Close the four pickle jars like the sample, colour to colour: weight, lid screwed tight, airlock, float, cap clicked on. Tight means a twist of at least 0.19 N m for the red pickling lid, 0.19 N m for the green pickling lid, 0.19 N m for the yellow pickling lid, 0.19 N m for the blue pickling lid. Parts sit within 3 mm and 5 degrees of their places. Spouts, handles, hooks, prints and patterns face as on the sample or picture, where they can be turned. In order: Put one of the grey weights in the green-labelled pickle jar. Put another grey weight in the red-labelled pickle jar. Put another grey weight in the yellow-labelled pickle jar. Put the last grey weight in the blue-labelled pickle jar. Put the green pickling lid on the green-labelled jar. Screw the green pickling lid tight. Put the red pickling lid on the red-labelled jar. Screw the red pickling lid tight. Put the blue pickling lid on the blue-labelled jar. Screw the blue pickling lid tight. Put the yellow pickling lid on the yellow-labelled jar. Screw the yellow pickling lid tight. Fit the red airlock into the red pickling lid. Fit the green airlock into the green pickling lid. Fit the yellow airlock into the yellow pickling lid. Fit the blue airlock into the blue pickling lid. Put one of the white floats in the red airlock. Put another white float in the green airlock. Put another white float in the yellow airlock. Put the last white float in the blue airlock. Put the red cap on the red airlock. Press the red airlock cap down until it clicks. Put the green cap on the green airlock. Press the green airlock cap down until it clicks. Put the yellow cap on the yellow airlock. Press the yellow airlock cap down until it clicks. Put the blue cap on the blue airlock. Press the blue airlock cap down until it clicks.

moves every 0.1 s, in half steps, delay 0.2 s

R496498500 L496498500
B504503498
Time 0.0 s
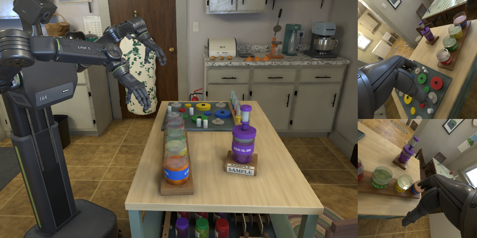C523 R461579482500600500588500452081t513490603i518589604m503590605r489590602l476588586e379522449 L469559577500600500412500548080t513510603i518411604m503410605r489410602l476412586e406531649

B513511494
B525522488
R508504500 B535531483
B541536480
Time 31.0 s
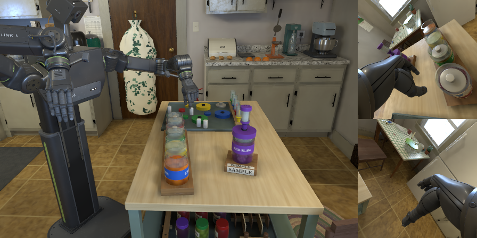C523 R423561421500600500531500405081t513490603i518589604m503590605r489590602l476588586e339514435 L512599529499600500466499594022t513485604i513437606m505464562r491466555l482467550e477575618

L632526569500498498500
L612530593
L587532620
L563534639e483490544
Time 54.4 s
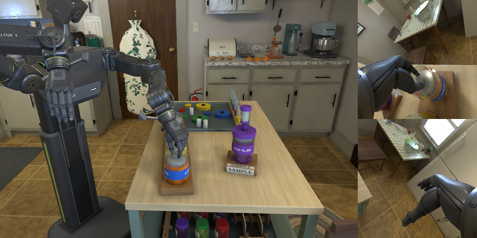C523 R423561421500600500531500405081t513490603i518589604m503590605r489590602l476588586e339513435 L495611443500600500434500575007t512474604i513445605m505462553r492464547l482465542e468560536

Lt500501500i500499500
L498496504t500502500i500498500
Lt500502500i500498500
hold
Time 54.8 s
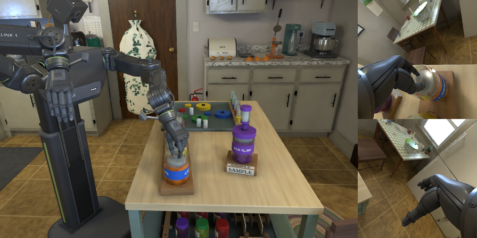C523 R423561421500600500531500405081t513490603i518589604m503590605r489590602l476588586e339513435 L496611443500600500435500576010t512476604i513443605m505462553r492464547l482465542e468560536

Lt500503500m500500501r500501501l500500501
Li500501500m500501505l500501503
Li500501500r500500504l500502505
Lm500500505r500501503l500501504
L498488504m500499503r500501506
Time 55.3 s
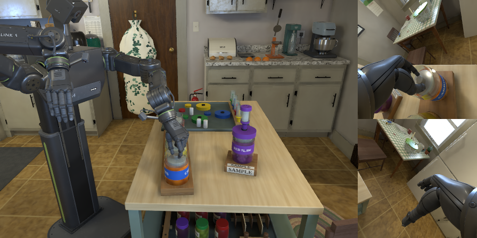C523 R423561421500600500531500405081t513490603i518589604m503590605r489590602l476588586e339513435 L495611443500600500435500576014t512478604i513441605m505462554r492465547l482466543e469560536

L498476504m500499503l501500501
L500460504m500500502l501500501
L500448504r500500502l501500501
L500448504m500500501l500500501
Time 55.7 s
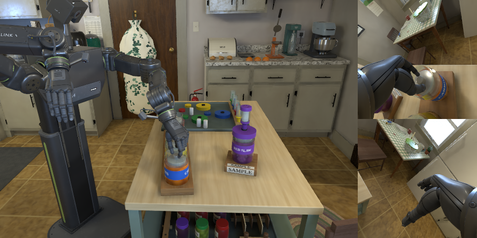C523 R423561421500600500531500405081t513490603i518589604m503590605r489590602l476588586e339513435 L495610443500600500435500576014t512479604i513442605m506462559r492466553l482467547e469559536

L498456504m500500501l500500501
L498470504l500500501
Ll500500501
Lm500501501
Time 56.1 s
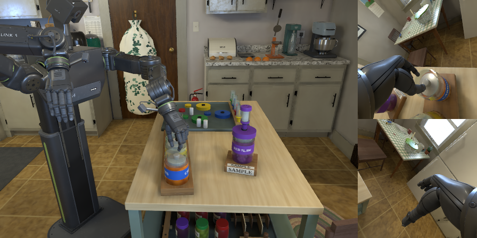C523 R423561421500600500531500405081t513490603i518589604m503590605r489590602l476588586e339513435 L496603443500600500435500576014t512479604i513442605m506462561r492466555l482467549e469556536

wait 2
Li500499500
Lt500507501i500491500m499499504r500500501
Lt500523501i500474498m498490521r499499513l501501506
Lt500539494i501460491m497461534r498480536l500495524
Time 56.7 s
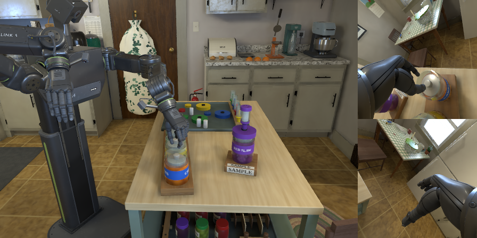C523 R423561421500600500531500405081t513490603i518589604m503590605r489590602l476588586e339513435 L496601443500600500435500576014t512479604i513442605m506463562r492466555l482467550e469555536

Lt499542487i504459486m497434526r497444538l495467538
Lt500532484i505472487m500436508r499427519l491434520
Lt500517488i504486491m501459494r500442499l493433496
Lt501506493r501476493l495457481
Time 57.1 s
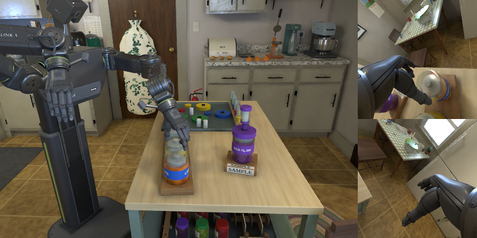C523 R423561421500600500531500405081t513490603i518589604m503590605r489590602l476588586e339513435 L496601443500600500435500576080t512514601i514404598m502430597r490449590l482462574e469555536

Lt501502497r500490494l500487489
L498498506t501498502i500503503m500503503r500501502l502502503
L502498520t500492507i500509508m500509508r500506506l502508509
L507500542t500489509i500512509m500512509r500510508
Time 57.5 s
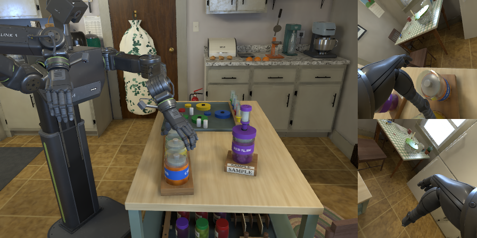C523 R423561421500600500531500405081t513490603i518589604m503590605r489590602l476588586e339513435 L496601443500600500435500576080t513531589i518390590m503390591r490392590l475396572e469555536

L516500576t500492507i500503502m500502501r500505503l500502502
L523500605500502500500t500496502i500503501m500501499r500504502l500502502
L527500629500504500500t500503497i500503502m500503502
Re504502500 L529502643500506500500t500501499e561496641
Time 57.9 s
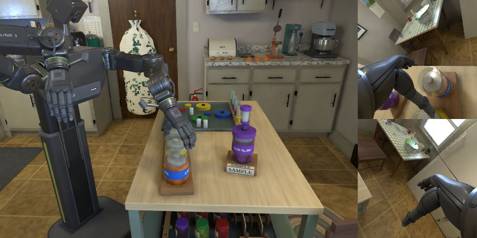C523 R423561421500600500531500405081t513490603i518589604m503590605r489590602l476588586e339513435 L496601447500600500435500576080t513522598i517400598m503399599r490400596l476404579e473555541

L530504649t500498501e551498645
L530504653500506502500t500498502e540496647
L530502653t500497501
L530502653502504502500t500498501i500502501m500501500
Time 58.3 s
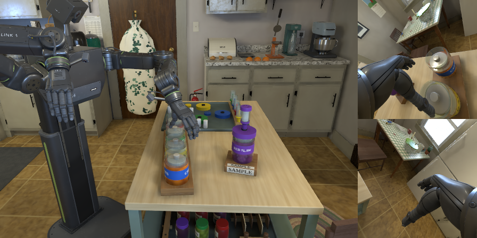C523 R423561421500600500531500405081t513490603i518589604m503590605r489590602l476588586e339513435 L501602467501600499437501578080t513522597i517402599m503402601r490402597l476405580e483555561

L530502653502504500500t500501500i501500500m500500499
L530504653502504500500t500500501m500500499
L530504653502504500500i500499499m500499500e487504640
L530504653500504502500t500499500e477502639
